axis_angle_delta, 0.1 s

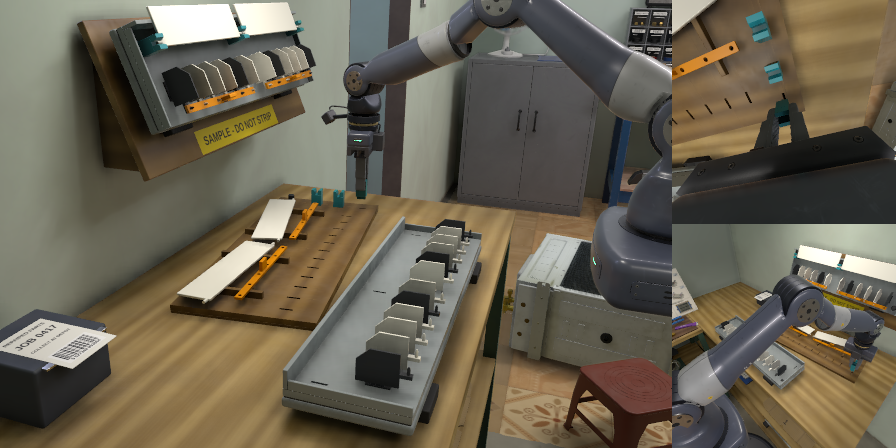R 645 -195 72, 0 0 -100, 11 -99 0, 17. Base. Camera 265 1096 467, 30 -89 -34, -94 -33 2

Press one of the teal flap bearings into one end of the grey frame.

position: -0.5 2.1 4.3; gripper: 0.0
